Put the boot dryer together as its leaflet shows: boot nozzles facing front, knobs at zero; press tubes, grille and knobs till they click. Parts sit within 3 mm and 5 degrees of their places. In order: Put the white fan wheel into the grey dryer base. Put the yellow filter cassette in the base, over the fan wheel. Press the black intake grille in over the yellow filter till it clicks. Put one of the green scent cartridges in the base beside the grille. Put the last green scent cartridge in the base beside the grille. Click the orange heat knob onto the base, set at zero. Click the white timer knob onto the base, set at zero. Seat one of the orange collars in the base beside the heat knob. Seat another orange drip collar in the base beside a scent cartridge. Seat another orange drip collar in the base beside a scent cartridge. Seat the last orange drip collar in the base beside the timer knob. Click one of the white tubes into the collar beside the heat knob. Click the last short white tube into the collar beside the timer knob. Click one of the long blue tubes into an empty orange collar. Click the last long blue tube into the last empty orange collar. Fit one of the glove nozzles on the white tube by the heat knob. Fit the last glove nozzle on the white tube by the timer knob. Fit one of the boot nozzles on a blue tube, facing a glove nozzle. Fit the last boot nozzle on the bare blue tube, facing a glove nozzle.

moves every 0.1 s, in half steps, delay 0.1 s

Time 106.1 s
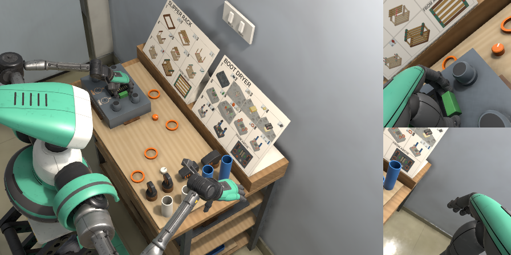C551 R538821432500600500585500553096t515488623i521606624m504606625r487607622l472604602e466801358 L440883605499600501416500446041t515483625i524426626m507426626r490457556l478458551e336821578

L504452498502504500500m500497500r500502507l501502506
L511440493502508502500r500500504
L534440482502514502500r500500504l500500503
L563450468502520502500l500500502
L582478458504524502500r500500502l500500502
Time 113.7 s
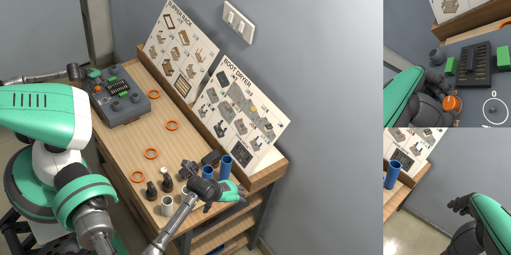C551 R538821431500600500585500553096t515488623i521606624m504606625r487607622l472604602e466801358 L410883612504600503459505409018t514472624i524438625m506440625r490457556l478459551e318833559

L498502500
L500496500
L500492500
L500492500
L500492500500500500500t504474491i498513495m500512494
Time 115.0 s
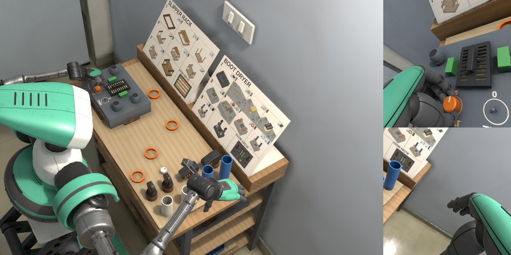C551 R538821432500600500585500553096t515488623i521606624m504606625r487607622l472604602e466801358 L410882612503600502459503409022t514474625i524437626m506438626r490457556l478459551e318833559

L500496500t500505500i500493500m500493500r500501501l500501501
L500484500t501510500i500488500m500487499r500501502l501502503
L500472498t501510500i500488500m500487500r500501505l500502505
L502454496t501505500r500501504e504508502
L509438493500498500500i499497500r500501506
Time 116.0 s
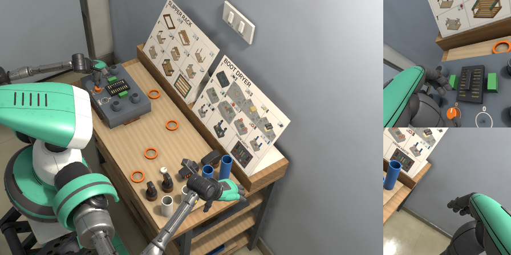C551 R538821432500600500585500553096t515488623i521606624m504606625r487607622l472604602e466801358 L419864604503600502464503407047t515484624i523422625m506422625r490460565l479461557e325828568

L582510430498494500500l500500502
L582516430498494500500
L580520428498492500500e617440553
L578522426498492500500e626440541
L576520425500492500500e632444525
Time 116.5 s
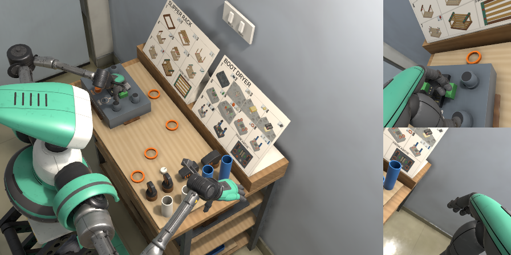C551 R538821432500600499585500553096t515488623i521606624m504606625r487607622l472604602e466801358 L441866586502600502470502405047t515484624i523422625m506422625r490460566l479461560e350814584

L571520421500492500500e637458514
L569520419498492500500e633472498
L566520416498494500500e631478486
L562522414498494500500e626488477
L560520412498492500500e621496467
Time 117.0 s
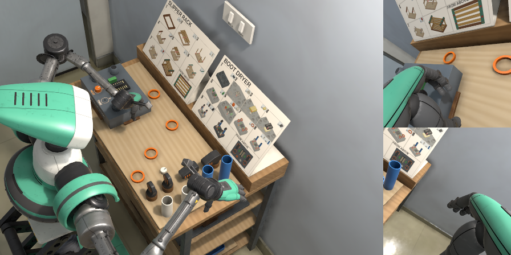C551 R538821432500600499585500553096t515488623i521606624m504606625r487607622l472604602e466801358 L460872565501600502477502403047t515484624i523422625m506422625r490460566l479461560e385803586

L558522411498492500500
L556518409500494500500
L551520405500494500500
L549520406498492500500e595518436
L547520406498492500500e586518431
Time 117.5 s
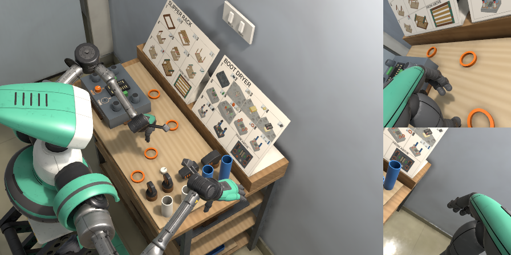C551 R539821432500600499585500553096t515488623i521606624m504606625r487607622l472604602e466801358 L475878541500600502484502401047t515484624i523422625m506422625r490460566l479461560e416805574

L547522408500492500500e578520426
L546526412500494500500
L537532425498494498500
L528536444
L517534470
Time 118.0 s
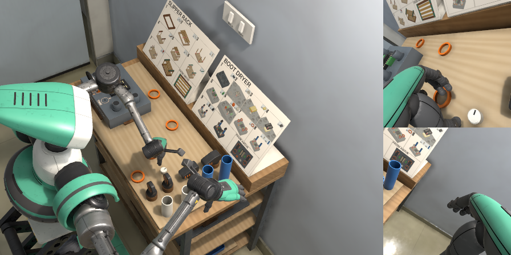C551 R539821432500600499585500553096t515488623i521606624m504606625r487607622l472604602e466801358 L487884517499600502491502400047t515484624i523422625m506422625r490460566l479461560e436812555

L507530489500500500500
L500518498
hold
hold
hold
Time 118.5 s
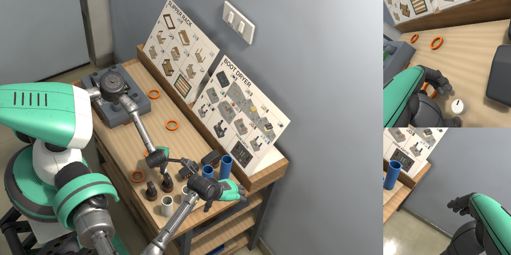C551 R538821432500600500585500553096t515488623i521606624m504606625r487607622l472604602e466801358 L489891513500600502492502400047t515484624i523422625m506422625r490460566l479461560e439816550

L500510502500504500500t500495500i500505500m500505500
L500520502500508498500
L498524500i500505500m500505500
L498522500t500496500i500505500m500505500
L500520500i500505500m500505500e503504496
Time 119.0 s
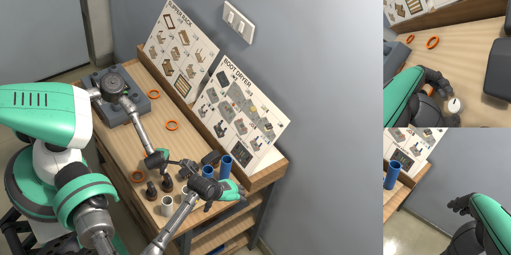C551 R538821432500600500585500553096t515488623i521606624m504606625r487607622l472604602e466801358 L489895513501600502488502401037t515480624i523428625m506427625r490460566l479461560e438818551

L500516500t500497500i500505500m500505500
L500510500t500497500i500505500m500505500
L500506500t500496500i500505500m500505500
Lt500496500i500505500m500505500
Lt500496500i500505500m500505500
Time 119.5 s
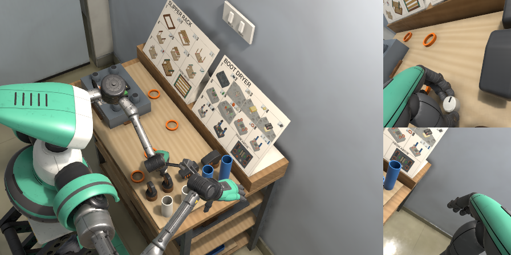C551 R538821432500600500585500553096t515488623i521606624m504606625r487607622l472604602e466801358 L489898513501600502488502401025t515475624i523435625m506435625r490460566l479461560e439819550

Lt500501500i500501500m500505500
L500498502t500494499i500503499m500502499
L498486504t501483495i499507497m500506496r500500498l500500498
L495474507t503472491i498512496m500510495r500500497l501500497
L486464522t503472490i498513496m500512494
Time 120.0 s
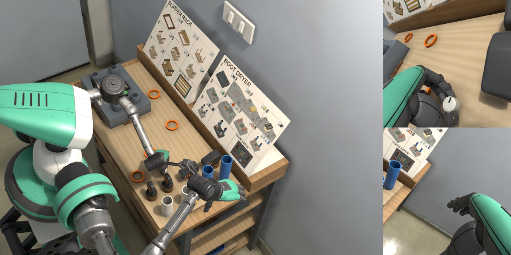C551 R539821432500600500585500553096t515488623i521606624m504606625r487607622l472604602e466801358 L489896514501600501488502401020t515473624i524438625m506438625r490460565l479461559e439819551

L479460543i498513496m499513495r500500497l501499497
L467462564r500500497e457466560
L459464579m499514494l500500498e444464567
L454468590r500500497l500500498e432468571
L455470592500500502500e425472567
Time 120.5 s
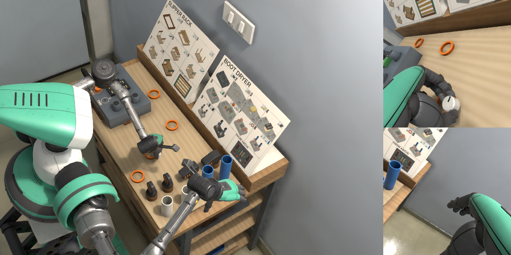C551 R539821432500600500585500553096t515488623i521606624m504606625r487607622l472604602e466801358 L481887529501600501488501401019t515472624i524438625m505438625r491460560l479460555e430811563

L451472592r500499497l500499498e419474562
L448470591e412478557
L446470589e405480552
L442472587r499499499l500499498e397482547
L437472584e392490539
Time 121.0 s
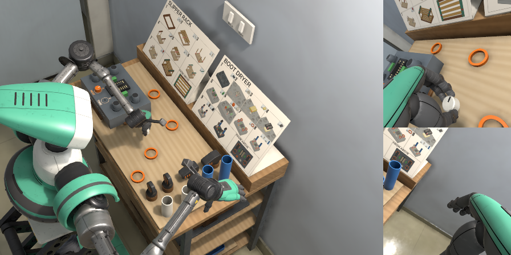C551 R538821432500600500585500553096t515488623i521606624m504606625r487607622l472604602e466801358 L467879553500600501488501401019t515472624i524438625m506438625r491459557l479459553e407805580

L433470580e385496532
L429470577r500499499e380500524
L426470575
L422472572
L419472568
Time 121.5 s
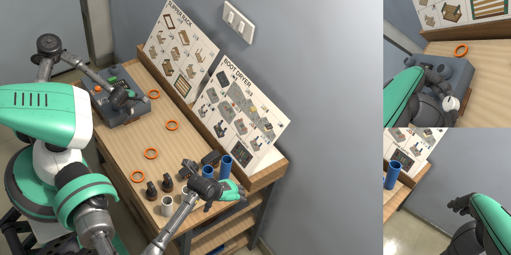C551 R538821432500600500585500553096t515488623i521606624m504606625r487607622l472604602e466801358 L449871574500600500488500401019t515472624i524438625m506438625r490458556l478459551e375804587

L417476566
L415480565
L415492565
L421510562
L439532548
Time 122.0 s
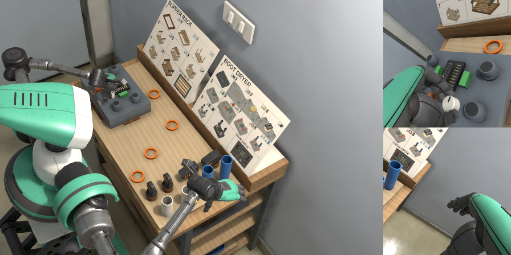C551 R538821432500600500585500553096t515488623i521606624m504606625r487607622l472604602e466801358 L427867591500600500488500401019t515472624i524438625m506438625r490458556l478459551e342818581

L459546531e458534467
L480546515
L495534505
L500520500
L500506500
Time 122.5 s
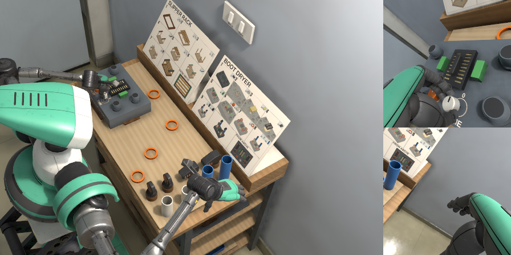C551 R538821432500600500585500553096t515488623i521606624m504606625r487607622l472604602e466801358 L419877597500600500488500401019t515472624i524438625m506438625r490458556l478459551e331825573

hold
hold
L502502500502500504500
L504504498505498507500
L504510498
L502516500
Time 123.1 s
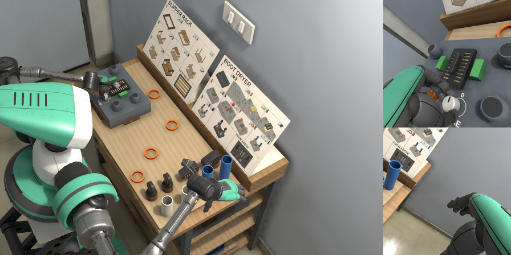C551 R538821432500600500585500553096t515488623i521606624m504606625r487607622l472604602e466801358 L420878597497600502489502401019t515472624i524438625m506438625r490458556l478459551e333824575

L498520500
L498520500
L500518500
L500516500
L500520500498500500500
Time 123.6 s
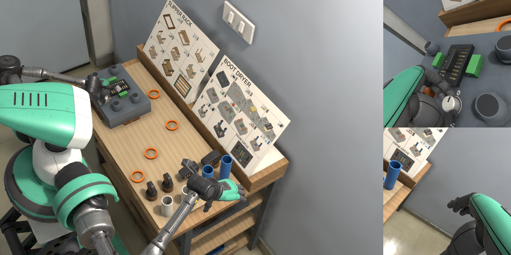C551 R538821432500600500585500553096t515488623i521606624m504606625r487607622l472604602e466801358 L420882597496600503489503401018t515472624i524439625m506438625r490458556l478459551e334823576

L500526500
hold
hold
L498512500
L498502498
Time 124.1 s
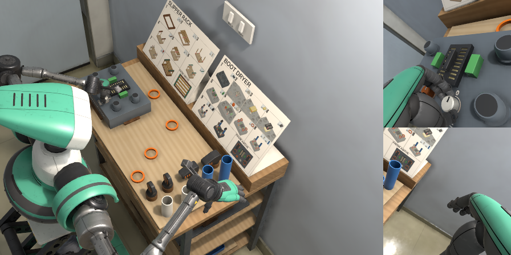C551 R538821431500600500585500553096t515488623i521606624m504606625r487607622l472604602e466801358 L420883597497600503489503401018t515471623i523439625m505438625r490458556l478459551e334823576

L498496498
L500492498
L500492498
L500492500
hold
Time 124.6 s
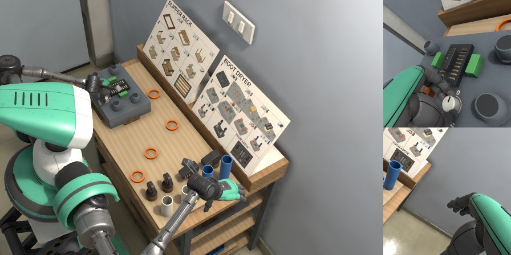C551 R538821432500600499585500553096t515488623i521606624m504606625r487607622l472604602e466801358 L420882597496600502489501401018t515472624i524438625m506438625r490458556l478459551e334823576

hold
L500496500t501486497i499507498m500507498
L500500498t500499500i500500501m500501500
Lt500501500i500499500m500499500
Lt500501500i500498500m500498500
L500500500t500502499i500498499m500498499
L500496500t500502499i500498499m500498499
L500484500t500508500i500490500m500491500r500500503l500500502
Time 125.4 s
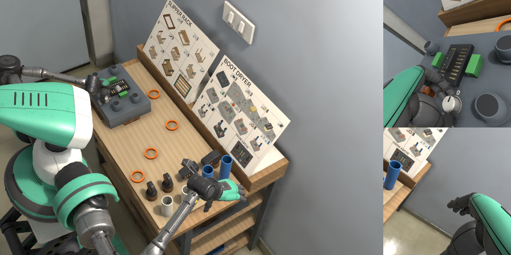C551 R538821432500600500585500553096t515488623i521606624m504606625r487607622l472604602e466801358 L420882597496600502489502401024t515475624i524435625m506435625r490458556l478459551e334823576

L500470498t500512501i500486500m500486500r500501504l500501503
L504450498t500516501i500482500m500483500r500503504l501502506
L509436493500502500500t500517501i500483500m501482500r500501505
L531430476500504500500t500514500i500486500m501486500l500500503
L556436459500504500500t500508500r500500504l500500502
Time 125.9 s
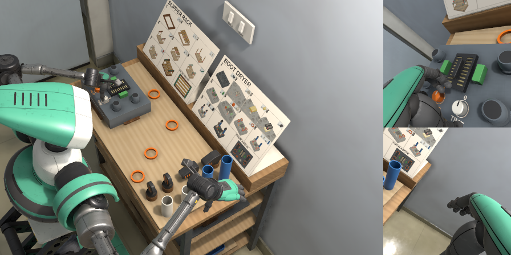C551 R538821432500600500585500553096t515488623i521606624m504606625r487607622l472604602e466801358 L421871596497600502488502401065t515493625i524414626m506414625r490460562l479460557e334823576

L576462445500504500500r500500502l500500502
L585488437498506500500r500500502l500501502
L589508433498506500500r500500502
L587518433498506498500
L584524428
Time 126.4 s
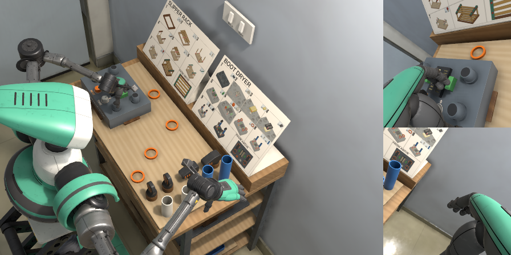C551 R538821432500600499585500553096t515488623i521606624m504606625r487607622l472604602e466801358 L442865580497600502484502401076t515499625i524408625m507408625r490460566l478461559e357810586

L577526422500506498500e623478501
L566528416500506498500e616482492
L556528409498506498500e611492483
L545528402498506498500e604500478
L534528397500506498500e603504470
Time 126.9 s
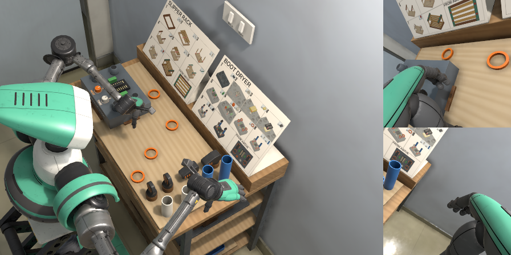C551 R539821432500600499585500553096t515488623i521606624m504606625r487607622l472604602e466801358 L460872558498600502479502402076t515499625i524408625m507408625r490460566l478461559e389805586

L519528393500506498500e596512464
L509528392498506498500e588516461
L501526391498506498500e585514454
L495526392e587496439
L493526392498504500500e584498430
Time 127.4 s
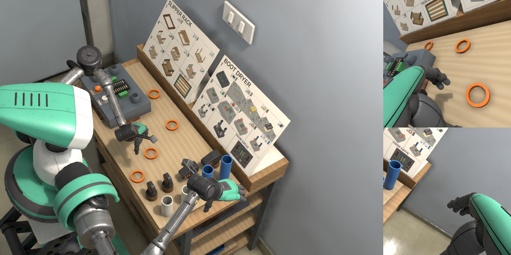C551 R538821432500600499585500553096t515488623i521606624m504606625r487607622l472604602e466801358 L464880530500600502474502403076t515499625i524408625m507408625r490460566l478461559e415807575

L492530396498506500500e576504429
L494536412e563514436
L494540434500504500500
L497538462
L498530484
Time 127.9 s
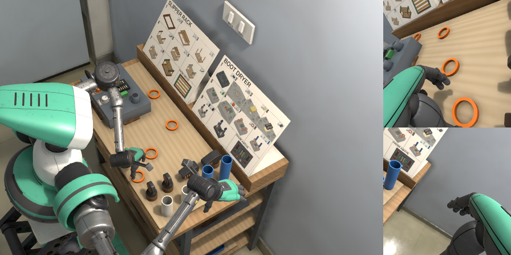C551 R539821432500600500585500553096t515488623i521606624m504606625r487607622l472604602e466801358 L463889507500600502471502404076t515499625i524408625m507408625r490460566l478461559e434810557

L498518496
hold
hold
hold
L502508500498500498500t500496500i500505500m500505500
L500518502
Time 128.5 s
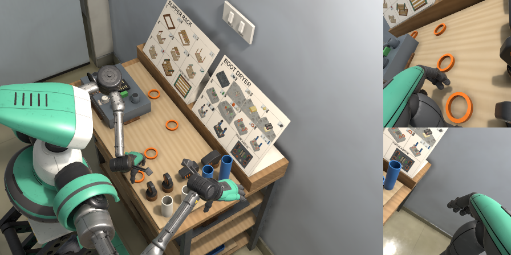C551 R538821432500600500585500553096t515488623i521606624m504606625r487607622l472604602e466801358 L462892506500600502471502404076t515499625i524408625m507408625r490460566l478461559e436813555

L500524502498500500500t500496500m500505500
L500524500t500496500i500505500m500505500
L500520500t500496500i500505500m500505500
L498514500t500496500i500505500m500505500
L500508500t500496500i500505500m500505500
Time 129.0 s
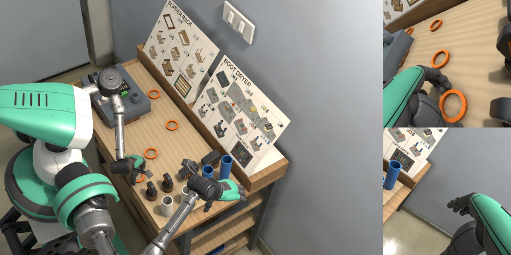C551 R538821432500600500585500553096t515488623i521606624m504606625r487607622l472604602e466801358 L463898506500600501471501404061t515493625i524417625m507417625r490460566l478461559e436816555

L500506500t500496500i500505500m500505500
Lt500496500i500505500m500505500
Lt500496500i500505500m500505500
Lt500501500i499505500m500505500
Lt500492500i499503500m500503500r500500499
Lt501483498i499507499m500506499r500500497l501499498
Lt501475496i499510498m500508497
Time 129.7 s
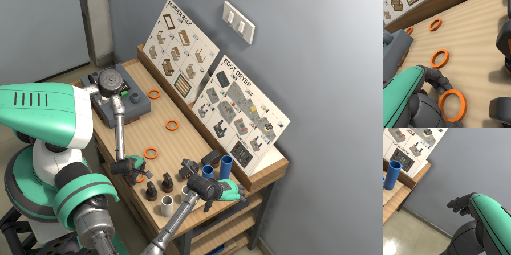C551 R538821432500600500585500553096t515488623i521606624m504606625r487607622l472604602e466801358 L463899506501600501471501404053t515490625i524422626m506422625r490460566l478461559e436816555

Lm500509497r500500497l501499497
L498500498t501477496i499513498m499512497r500500497
L498488500r500500497l500500498
L500472502r500500497l500500498e495480507
L501452508e489466511
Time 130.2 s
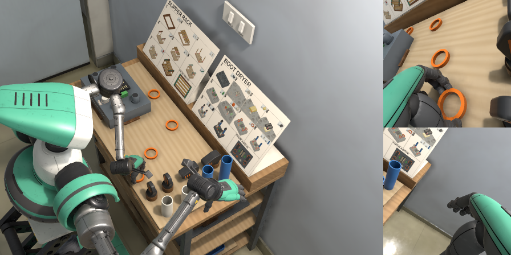C551 R539821432500600500585500553096t515488623i521606624m504606625r487607622l472604602e466801358 L462897506500600501470501404050t515487624i524422625m506422625r490460561l479460555e436816555

L498438516r500500497l500499498e481460522
L496428537e464454538
L497426559
L497434579r500499498l500499498
L495450593
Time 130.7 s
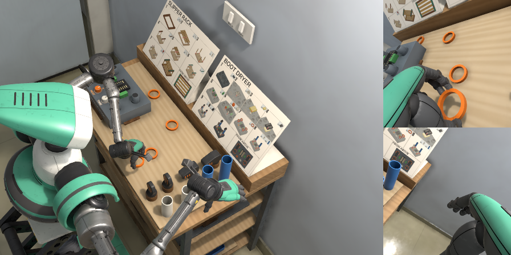C551 R539821432500600500585500553096t515488623i521606624m504606625r487607622l472604602e466801358 L462880516501600501471501404050t515487624i524422625m506422625r490460558l479459553e428805563

L494464603
L495474607r499499499l500500499e402478558
L493484608
L493490608
L489492608
